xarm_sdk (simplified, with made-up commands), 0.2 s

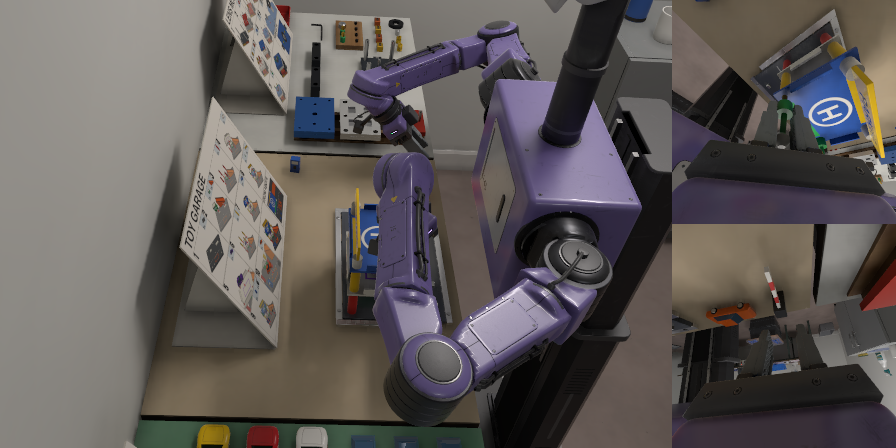R 198 -385 66, -67 3 -74, -4 -100 -1, 34. L 270 61 180, -18 -19 -97, 72 -70 0, 21. Base. Camera 438 908 1058, -3 -72 -69, -100 -1 6
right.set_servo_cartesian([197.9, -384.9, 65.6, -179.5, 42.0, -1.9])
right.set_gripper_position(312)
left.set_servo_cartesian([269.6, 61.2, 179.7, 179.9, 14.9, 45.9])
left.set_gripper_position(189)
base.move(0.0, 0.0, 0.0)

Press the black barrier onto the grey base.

right.set_servo_cartesian([198.0, -384.9, 60.4, -180.0, 41.9, -2.3])
left.set_servo_cartesian([269.7, 61.1, 179.8, 179.9, 14.9, 45.9])
left.set_gripper_position(4)
base.move(0.1, 0.0, 0.0)
